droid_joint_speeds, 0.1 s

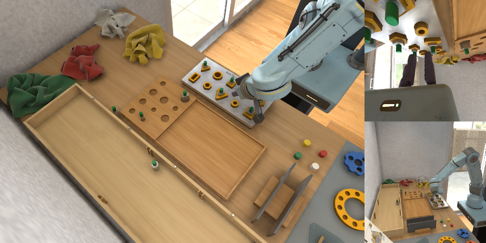R joints -37 32 -41 118 -27 54 99, 464 -51 87, -15 -49 -86, 97 -26 -2, 19. Torso joints 455. Base. Camera 918 157 737, -35 -36 -87, -68 73 -3

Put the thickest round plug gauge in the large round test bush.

[0.45, 0.13, 0.39, -0.50, -0.05, -0.27, -0.92, 0.74, 0.000, 0.000, 0.000, 0.00]
